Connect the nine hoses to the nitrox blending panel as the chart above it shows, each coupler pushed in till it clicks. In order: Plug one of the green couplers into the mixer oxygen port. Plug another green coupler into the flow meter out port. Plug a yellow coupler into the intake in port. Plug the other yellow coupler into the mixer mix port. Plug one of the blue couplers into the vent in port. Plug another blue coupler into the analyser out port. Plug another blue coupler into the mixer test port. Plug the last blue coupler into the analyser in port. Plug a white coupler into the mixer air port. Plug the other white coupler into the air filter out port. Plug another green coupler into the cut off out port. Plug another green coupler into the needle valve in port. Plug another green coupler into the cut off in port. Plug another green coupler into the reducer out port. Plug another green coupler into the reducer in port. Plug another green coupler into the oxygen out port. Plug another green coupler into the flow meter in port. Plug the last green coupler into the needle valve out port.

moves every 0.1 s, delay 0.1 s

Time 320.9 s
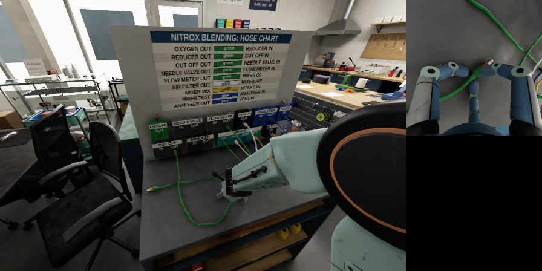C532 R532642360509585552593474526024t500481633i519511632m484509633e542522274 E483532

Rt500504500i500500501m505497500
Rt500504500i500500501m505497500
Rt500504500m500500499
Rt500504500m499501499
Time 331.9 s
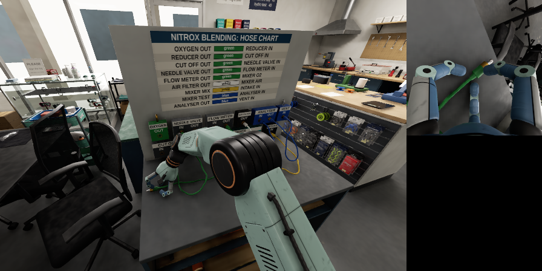C532 R450642364450585483432474569036t500475632i523513633m478513633e519550307 E483532

Rt500504500
Rt500504500i495497500m504497500
Rt500503500i499500500m505498500
Rt500503500m505498500
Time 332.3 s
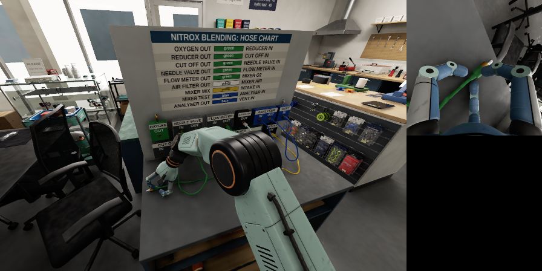C532 R449642364450585483432474569026t500479633i519511633m483510633e519550307 E483532

Rt500503500m505498500
Rt500504500i500499500m504497500
Rt500504500m504497500
Rt500504500m504497500
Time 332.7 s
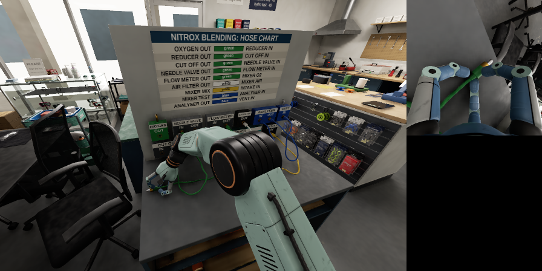C532 R449642364450585483432473569019t500484633i519511633m488507633e519550307 E483532

Rt500504500m500500499
Rt500504500m499501499
Rt500504500
Rt500500499m501500500
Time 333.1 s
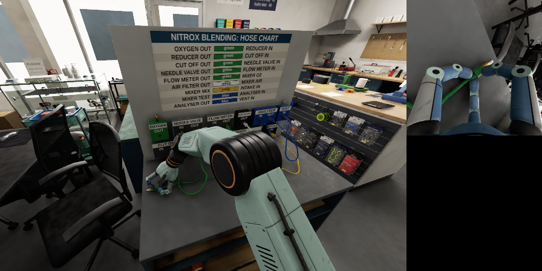C532 R450642364450585483432473569016t500488633i519512633m488507632e520550307 E483532

Rt500502497i495497497m506497497
Rt500502498
hold
Ri496498499
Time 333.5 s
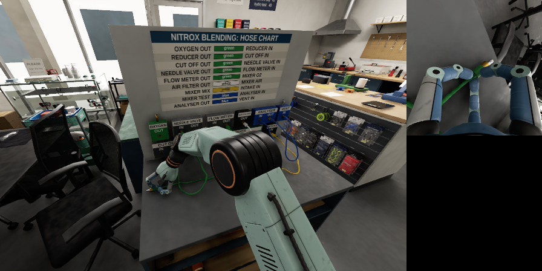C532 R450642364450585483432473569013t500489632i517510631m490506632e520550307 E483532

Rt500503498i496498499m505497497
Ri496497499m506496496
R502495501t500504497i495497498
R505485502t500505497m507495495
R508473499500501500500t500506497i495498498m508495494
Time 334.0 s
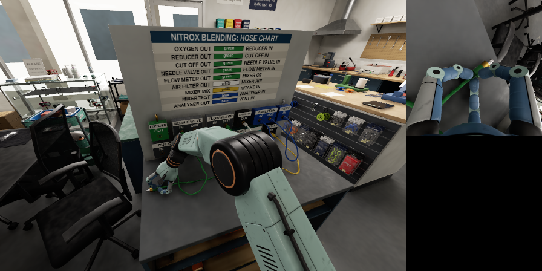C532 R450641364450585483432474569010t500489632i513508629m490507632e520549306 E483532

R510464492500502500500t500506496i496498498m509494493
R508464478500504500500t500507496i495497498m510493493
R503471462500508500500t500508495i495497498m511493492
R499479450500510500500t500508495i496497499m511492492
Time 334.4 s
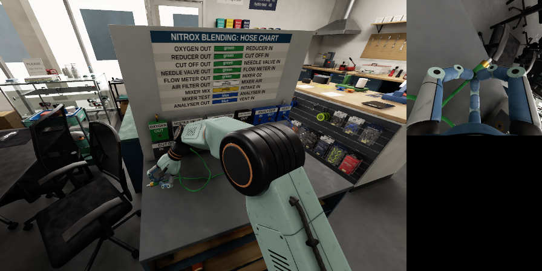C532 R454627357449585486436473572006t500490632i509506627m491507632e526537295 E483532

R497484447500510500500t500509494i496498499m512491490
R497483448499509501500t500509494i497498499m512490490
R497477450499508502500t500510493i496498498m513489489
R497469456499507504500t500511493i496497498m514488488
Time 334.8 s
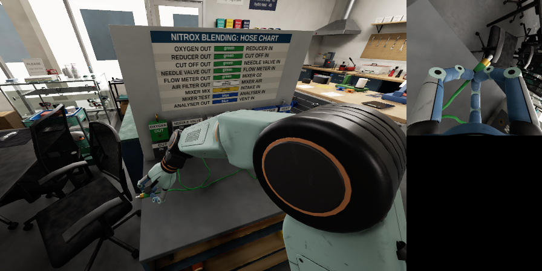C532 R453619335446584494448472581002t500491632i507504626m493508633e534524276 E483532

R497461461499505505500i495497497m514488487
R498455468499502507500t500512491i494496496m515487486
R499451475499500508500t500513491i493496495m516487485
R500449481498500508500m517486484
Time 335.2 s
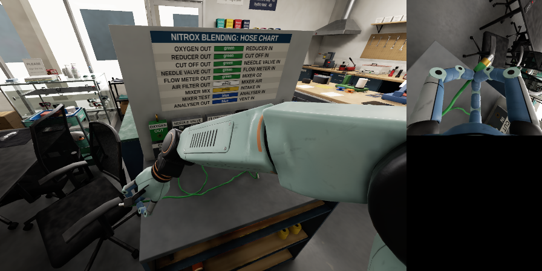C532 R451601319438579497456468584002t500492632i506504627m493508633e546518261 E483532

R501447486498499509500t500514490i492495494
R502446489499499509500t500514489i491495493m518485482
R504446490500499509500t500515489i490494493
R507446492500499509500t500516488i490494492m519484481
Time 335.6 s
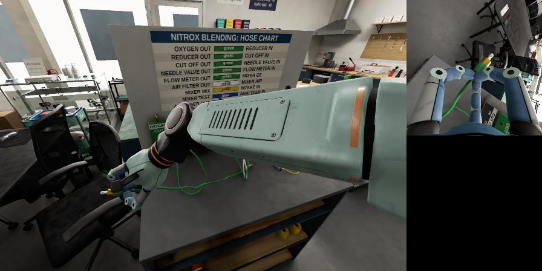C532 R451581314430571496459465584001t500492633i506504627m494509633e552517254 E483532

R509446494499500509500i489493492m520484480
R510446495499501509500t500517486i488493490m520483478
R512447496500501509500i487492489m521482477
R514446497500502510500t500518485
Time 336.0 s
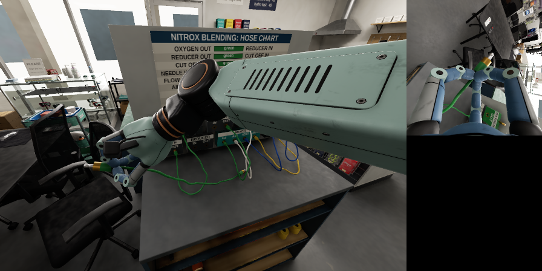C532 R455554311420560496466460585001t500492633i506504628m494509634e559516244 E483532

R515448499500502509500i486492488m522482476
R515449500500502509500t500519484m522481474
R516449500500502509500i485491487m523481474
R518448501500503509500
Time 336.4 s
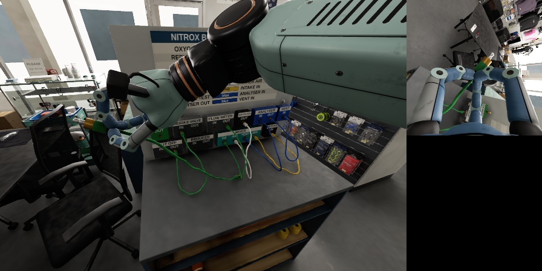C532 R462531311413548499474455586001t500493633i506504628m495509634e560516237 E483532

R519449502500504509500
R519458503499505508500m522481473
R520472505499507506500t500520484
R515496505499507502500
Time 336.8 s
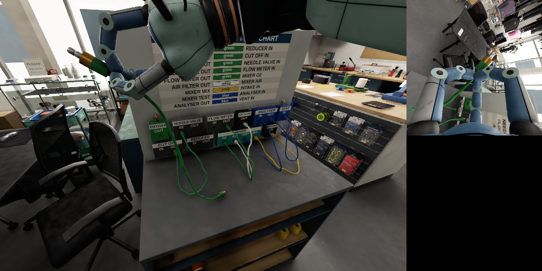C532 R470510312407538505486453587000t500493633i506504628m496509634e557517232 E483532

R504528505499505497500i484491486
R496548506499504493500m522480473
R492555506499505492500
R491554507499506491500
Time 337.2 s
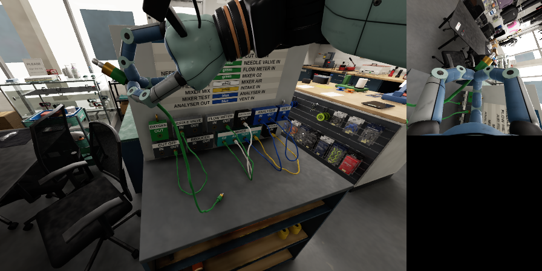C532 R472520314409541511490455589000t500493633i506504628m496510634e559517229 E483532

R490552509498507491500t500520483
R488551512497508491500
R486551515497509490500
R485551517497511490500
